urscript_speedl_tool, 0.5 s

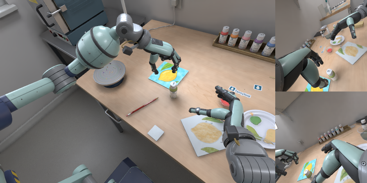R 143 425 266, -52 40 75, 82 0 57, 96, tips 15 -12 123, 21 106 124, 4 106 125, -13 107 122. L 29 421 416, 4 100 -5, -100 4 -2, 50, tips 15 -14 124, 23 -79 126, 7 -80 125, -10 -41 66. Camera 1354, -14 78 61, 98 18 0

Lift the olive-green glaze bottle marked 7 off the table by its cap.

speedl(in_tool([-0.029, -0.010, 0.049, 0.16, 0.02, -0.07]), a=5) # right
rq_move(0) # right
set_thumb([0.000, 0.000, 0.000]) # right
set_index([0.000, 0.000, 0.000]) # right
set_middle([0.000, 0.000, 0.000]) # right
set_ring([0.000, 0.000, 0.000]) # right
speedl(in_tool([0.012, -0.067, 0.075, -0.07, -0.09, 0.21]), a=5) # left
rq_move(121) # left
set_thumb([0.000, 0.000, 0.000]) # left
set_index([0.000, 0.000, 0.000]) # left
set_middle([0.000, 0.000, 0.000]) # left
set_ring([0.000, 0.000, 0.000]) # left
